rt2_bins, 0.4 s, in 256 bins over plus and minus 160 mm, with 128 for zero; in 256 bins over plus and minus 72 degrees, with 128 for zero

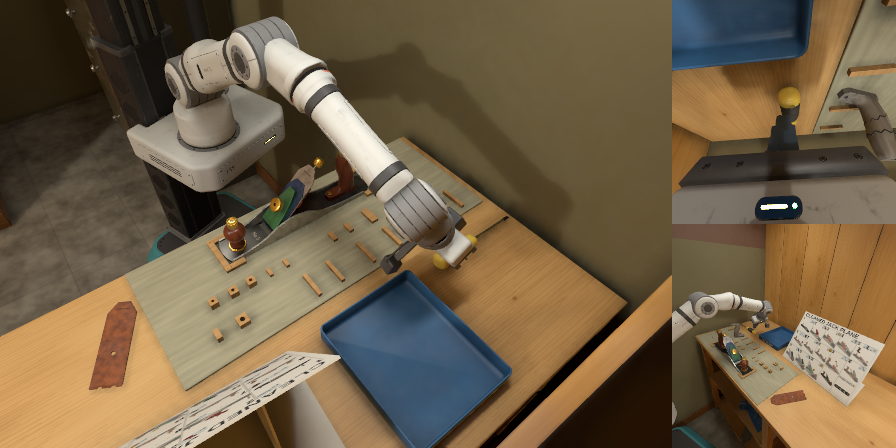R 784 -64 877, 18 55 -82, -95 31 0, 0. Camera 893 -594 1510, -38 54 -75, 81 58 1

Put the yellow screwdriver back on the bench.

0 128 135 131 111 153 77 162
